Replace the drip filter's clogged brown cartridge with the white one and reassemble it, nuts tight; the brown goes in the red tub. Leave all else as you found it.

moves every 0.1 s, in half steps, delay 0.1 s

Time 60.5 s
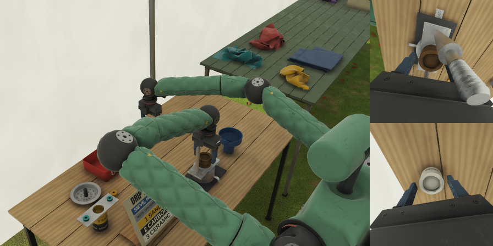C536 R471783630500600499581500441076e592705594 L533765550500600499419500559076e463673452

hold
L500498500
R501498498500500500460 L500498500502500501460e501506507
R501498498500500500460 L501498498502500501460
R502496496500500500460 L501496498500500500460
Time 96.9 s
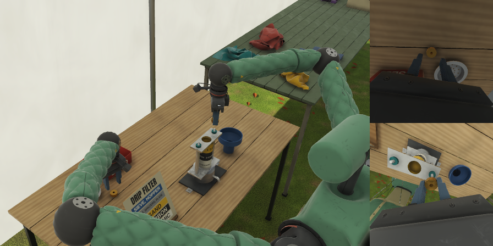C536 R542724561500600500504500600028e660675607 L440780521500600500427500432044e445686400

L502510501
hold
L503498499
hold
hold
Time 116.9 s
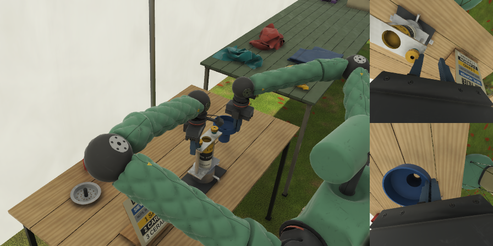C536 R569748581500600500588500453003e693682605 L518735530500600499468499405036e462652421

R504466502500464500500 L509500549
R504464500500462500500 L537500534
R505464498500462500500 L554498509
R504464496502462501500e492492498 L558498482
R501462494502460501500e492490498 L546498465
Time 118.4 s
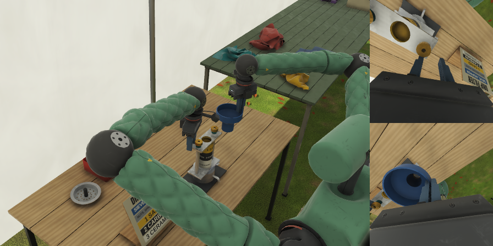C536 R570724583500600500587500550003e694679604 L518736536500600499469499405038e463652425

R504462496502462501500 L561498481
R501460494500462500500e488492501 L549498464
R498466495501464498500e486492502 L518498455
R496472498501468498500e487498503 L490500448
R496480498500480500500e492502503 L464500464
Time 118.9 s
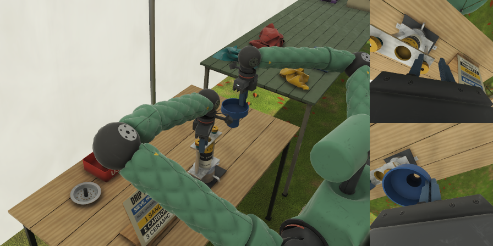C536 R571716583500600500565500576003e694677603 L529736531500600500468500405038e466648427

R498486499500490500500e495502502 L450498488
R500492500500496500500e495502502 L445498515
L454500533
L477498547
L504500555
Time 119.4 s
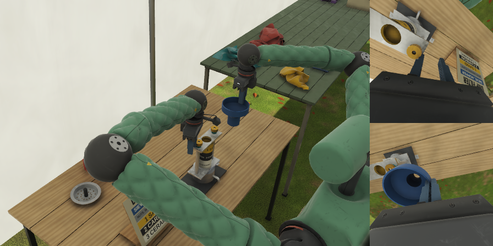C536 R570714583500600500559500581003e694677603 L517736533501600499468499405037e463652423

L534498539
L553498515
R501494494 L538496499
hold
hold
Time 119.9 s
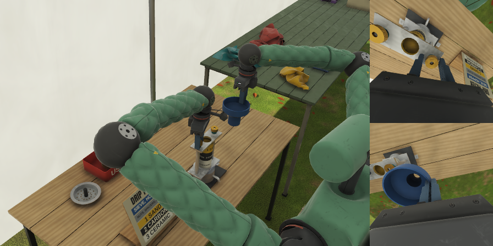C536 R571714583500600500559500581003e694677603 L525736538500600499469499405038e466650431

L499498497500500500462
hold
hold
hold
hold
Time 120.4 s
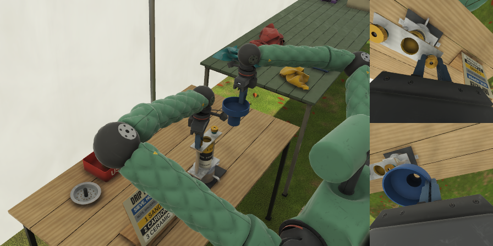C536 R571714583500600500559500581003e694677603 L525736538500600499469499405027e466650431

hold
L499496497500508500500
L501496498500546500500e488524510
L501496498501586498500
L501496498501610498500e473554513
L501496498501616498500
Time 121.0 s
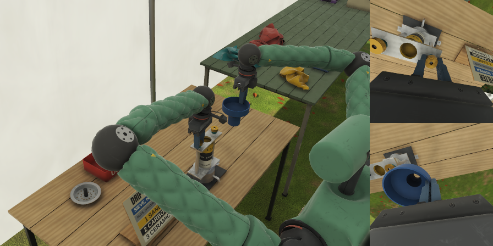C536 R571714583500600500559500581003e694677603 L525736538500600499433499426027e463656431

L501496498501616498500
L501496498499616497500e477554515
L501496498499616497500
L501496498499612497500
L501496498499616497500e484550514
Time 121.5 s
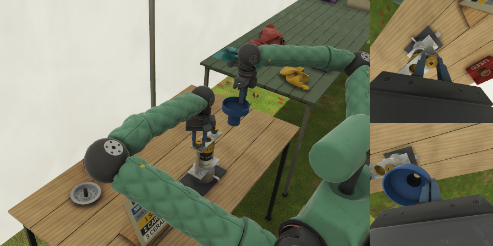C536 R571714583500600500559500581003e694677603 L525736538499600499400499509027e458666433

L503496499499616497500
L503496499499616497500
L503496499499618497500e487546513
L502498496499622497500
L499498497499618497500
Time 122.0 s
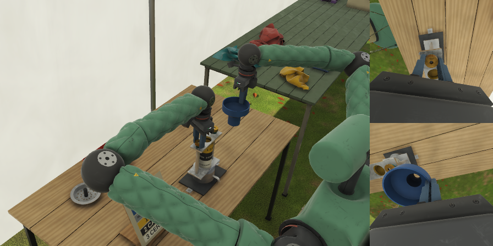C536 R571714583500600500559500581003e694677603 L525736538499600499466500594030e454678435

L499498497499616497500e491544513
L499498497498616499500
L501500498498618499500
L502500496498612499500e495538515
L501500498498572499500
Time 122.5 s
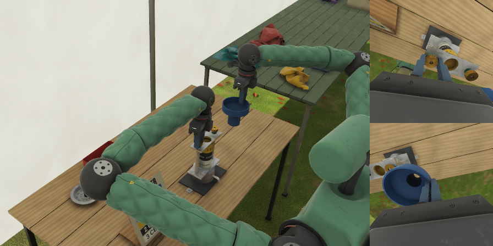C536 R571714583500600500559500581003e694677603 L525736538500600500563501578028e452687436

hold
hold
hold
L501498498500532500500
L501498498500560500500
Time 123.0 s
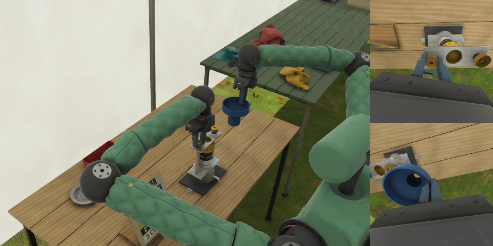C536 R571714583500600500559500581003e694677603 L525736538500600499578501562028e452689437

L501498498500576500500e498526513
L502498496500572500500
L502498496500544500500
L501498498500518500500
hold
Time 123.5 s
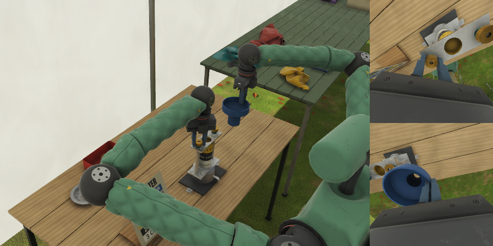C536 R571714583500600500559500581003e694677603 L525736538499600499599501516028e451692438

hold
L501498498500528500500
L501498498500556500500e498520508
L502498496500570500500
L502498496500572500500
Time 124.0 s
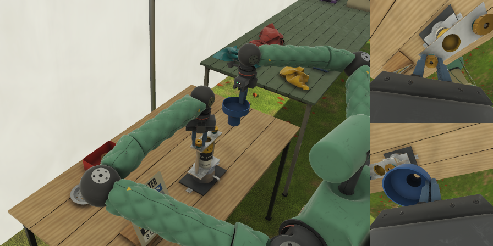C536 R571714583500600500559500581003e694677603 L525736538499600499600501497028e451694438

L502498496501548498500
hold
L502498496500506500500
hold
hold
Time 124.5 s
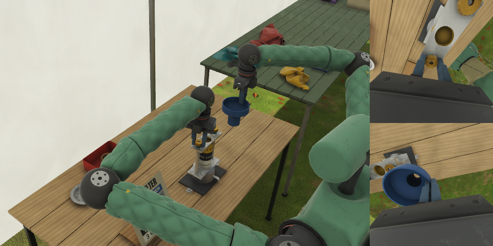C536 R571714583500600500559500581003e694677603 L525736538500600500593500464029e450696439

L501498498500500500515
Le501498503
hold
hold
L499494497
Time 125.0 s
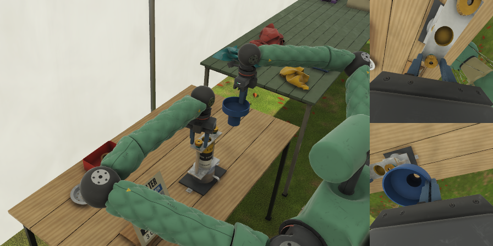C536 R571714583500600500559500581003e694677603 L525736538499600500593500464044e451695438

L500478496
R498494495 L500458496500498500500
R492480489 L491440496500492500500
R480464481 L475434492500484500500
R455460464 L448458488500480500500
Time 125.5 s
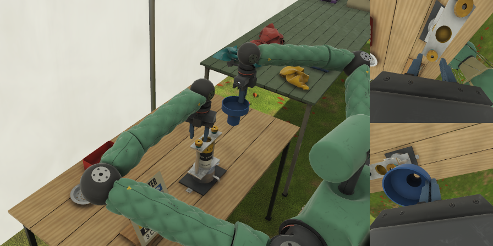C536 R569711581500600500559500581003e691675603 L523726538499600499595500469044e451690437

R431464446e418458499 L426490483500478500500
R417466434e402452496 L407518480501474498500e480520445
R417468434e403458494 L401532480502474501500
R422480437e405468493 L401540480502472501500
R432496444e413480495 L404540481500472500500
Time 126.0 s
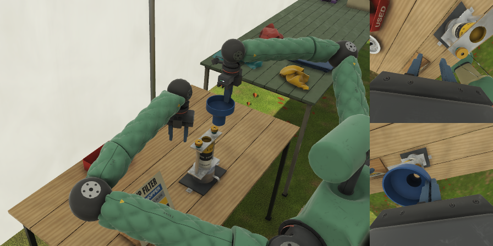C536 R549703567501600500559499581003e669663601 L499730534500600500600500491044e446694422

R452524458e433498500 L402540480500472500500
R470544474e454512506 L400540481499472502497
R487546489e473520509 L402540480501472503500
R498532495 L402538480502474501500
R502518496 L399540479502472501500
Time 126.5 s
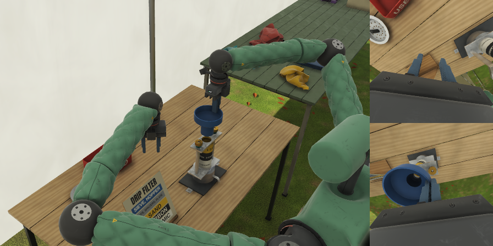C536 R541713561500600500559500581003e660664602 L473741529500600500599500517041e443701408

R501508498 L402538480500472500500
L402540480499472502500
L400542481499472502500
L400540481502472501500
L402540482502472501500e498518486
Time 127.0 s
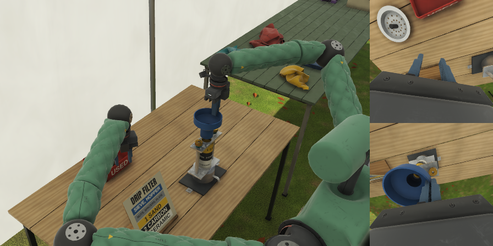C536 R541714560500600500559500581003e660665602 L447753525500600500591500541041e441708399

L398540480499472502500e498518495
L403536483499474502500e498524499
L404538481502474501500e498524499
L407544480502472501500
L422550486501474503500
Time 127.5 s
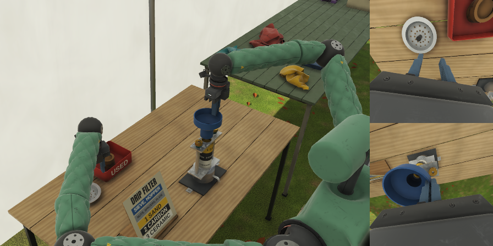C536 R541714560500600500559500581003e660665602 L420764520501600500578499562041e441712395

L445554490499478502500
L473546496499486502500
L492532498500492500500
L503518499
L503510499
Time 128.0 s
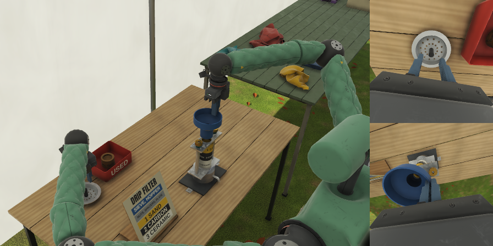C536 R541714560500600500559500581003e660665602 L412775519501600500570500571041e440717395

L504502502501500503500
hold
hold
L503496499
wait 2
R504498500 L504496502
R506498501 L504494502
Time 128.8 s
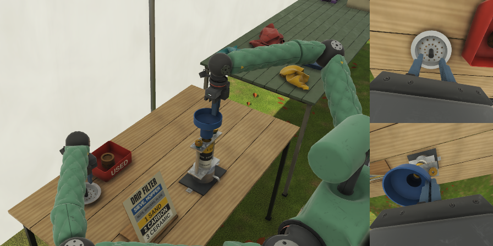C536 R541714560500600500559500581003e660665602 L413776519499600500570500571041e440718395

L504494502
hold
hold
hold
R503510499 L501514498
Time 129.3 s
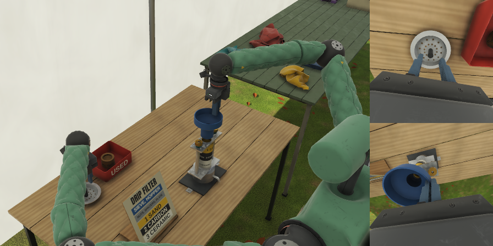C536 R541714561500600500559500581003e661665602 L413776519499600500570500571041e440717395

R503522499 L502530496
R502524501 L502542496
R503516499 L501540498
R503508499 L503532499
R503504499 L503518499
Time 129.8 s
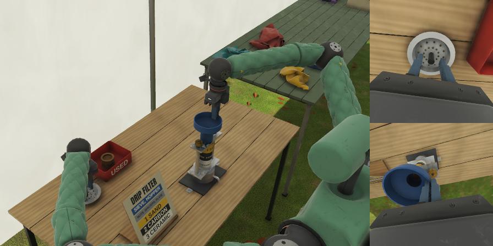C536 R541719561500600500559500581003e660667603 L413786519500600500570500571041e440722395

L502506501500500500500
L502504501
hold
hold
hold
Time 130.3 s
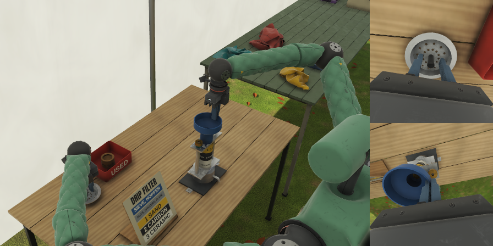C536 R541719561500600500559500581003e660667604 L413788519500600500570500571041e440723396

L503496499500500500460
hold
hold
hold
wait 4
R503500499500500500523 L503472499
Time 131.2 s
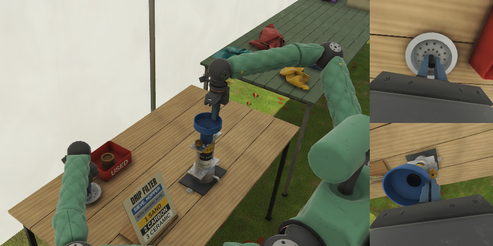C536 R541719561500600500559500581003e660667604 L413788519500600500570500571015e440723395

L509446500e499480515
Re490506502 L530422508500498500500e499470515
L554414513500496500500e501468516
L573418519
R504492500 L583422521500498500500
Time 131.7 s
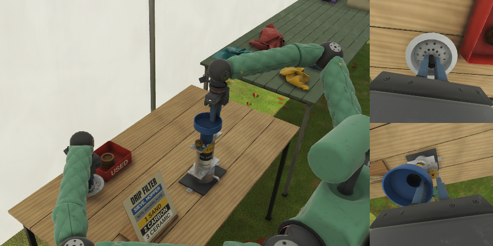C536 R541720560500600500559500581026e660668603 L418775520500600500569500572015e440716395

R503476499 L587428523500498500500
R504456502500500500505e495484493 L589430522500496500500
R509440504 L588430521
R521436511500500500514 L588430521498498499500
R546452529 L591428523498498499500e505470543
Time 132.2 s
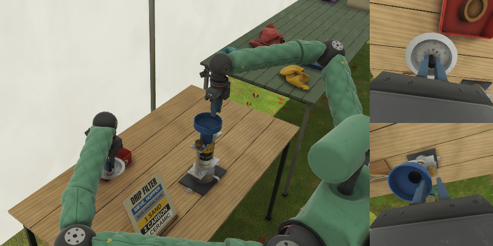C536 R542711561500600500559500581039e663663602 L442755526499600500567500574015e441708401

R571476546499500502511 L590430525500496500500e506468541
R590494558 L591430523e507470544
R596498563500500500509 L588430521501498498500e509470549
R598502564 L586430520501498498500
R598502564e594546500 L586432520500496500500
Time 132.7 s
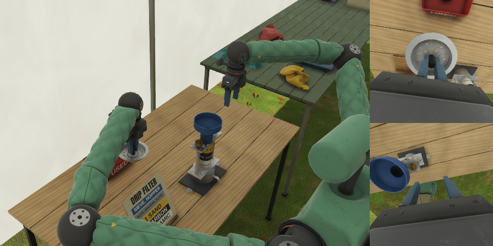C536 R560707573499600500559500581060e682669603 L463738532499600500566500575015e443700408

R591502559e585542495 L586432520
R584500555500500500500e575540493 L588428521498498499500
R559500538 L586432520499498497500
R538498523 L586430520501496498500
R519498512 L585432518
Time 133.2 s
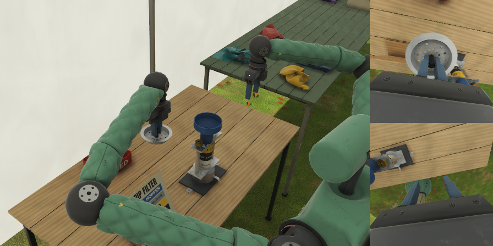C536 R583708589499600499559501581060e706681601 L488719538500600499564500577015e448687423

R509496504 L585432518500498500500e527456558
R504496500 L586430520500498500500
L586428520500496500500
L589430520e540438554
L589436520501498498500e547422544
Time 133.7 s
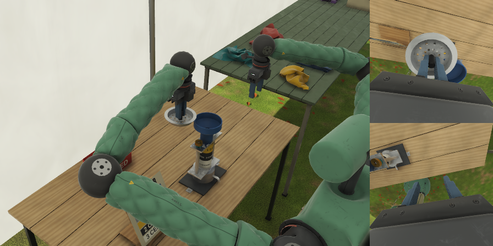C536 R585708590499600500559501581060e708682600 L508704543500600499562501579015e454677434

L589452520501498498500e544440546
L585478518500496500500e536470554
L569520514e522500551
L548556511e505522538
L527580504501498498500e493540528
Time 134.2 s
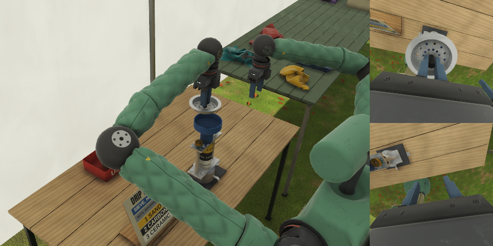C536 R585708590499600500559501581060e707682601 L530696549499600499560501580015e464663444

L512580499e488544519
L504562497e489536513
L502540496
L502516496
L501510498502500501525
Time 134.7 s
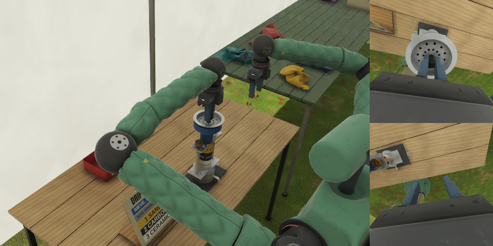C536 R585708590500600500559501581060e707681600 L534714550500600499559500581015e462671447

hold
hold
hold
hold
hold
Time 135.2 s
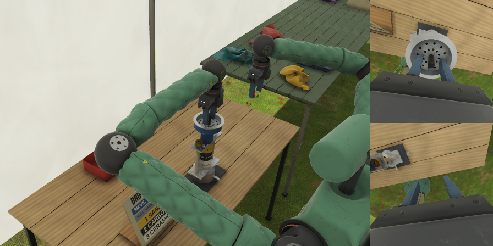C536 R585708590500600500559501581060e707681600 L534715550500600500559500581040e462671447

L500494496
L500478496
L500460496
L500446496
L498442490500500500505
L494446472
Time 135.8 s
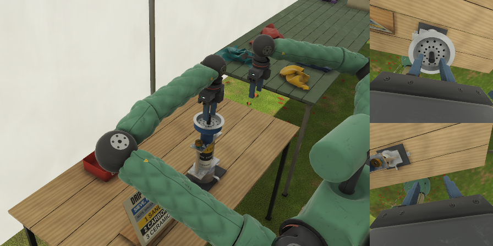C536 R585708590500600500559501581060e707681600 L534707550500600500559500581040e463668446

L487458449500500500507e491488464
L478478422e478498440
L474492404500500500505e468510426
L473502397e464518420
L472502399498500499503e468518417
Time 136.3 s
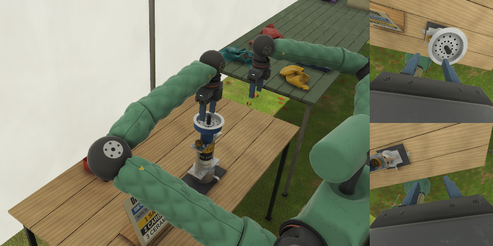C536 R585708590500600500559501581060e707682600 L530701535500600500559500581057e458666433

L473504397e471522414
L474502400e474524413
L477502408500500500500e478524420
L480500423e483520431
L487500446
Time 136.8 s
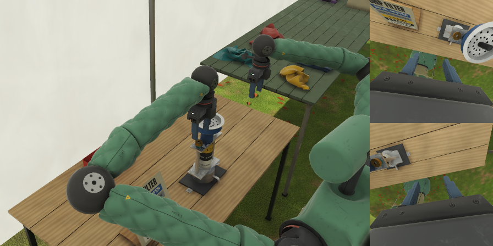C536 R585708590499600500559501581060e708682600 L522702508500600500559500581060e450671405

L491500464
L496498480
L497498487
hold
hold
